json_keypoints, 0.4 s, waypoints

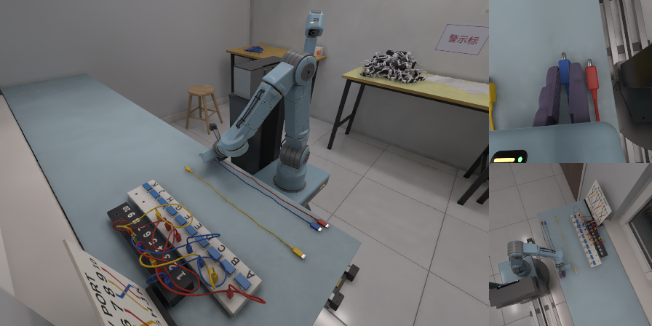R -149 -329 24, -78 -1 -63, -1 100 0, 11. Base. Camera 478 -781 555, -55 58 -60, 72 70 2
{"arm": {"points": [-56.0, -328.2, 99.5, -149.2, -344.7, 24.1, -149.6, -313.9, 24.3]}, "base": [0.0, 0.0, 0.000]}

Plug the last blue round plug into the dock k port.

{"arm": {"points": [-166.1, -370.1, 167.6, -233.0, -383.3, 68.0, -231.9, -357.7, 67.2]}}
